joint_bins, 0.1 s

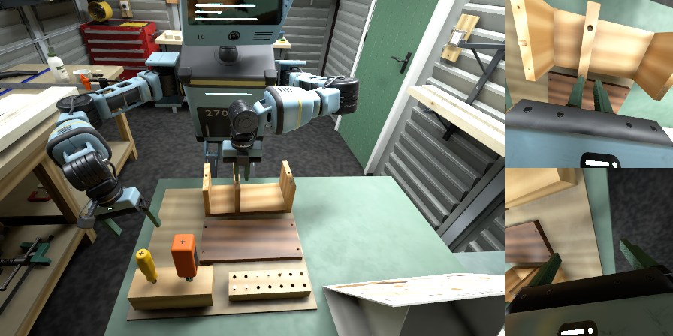R joints 115 42 -88 74 -79 81 31, 611 -254 906, 0 27 -96, 0 -96 -27, 110. L joints 133 19 -99 99 -77 85 -103, 475 41 967, -1 0 -100, 0 100 0, 19. Torso joints 391. Base. Camera 1045 13 1461, -78 8 -63, 7 100 4

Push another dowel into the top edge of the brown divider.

128 128 128 127 128 128 128 255 129 127 129 124 129 130 125 45 128 128 128 128
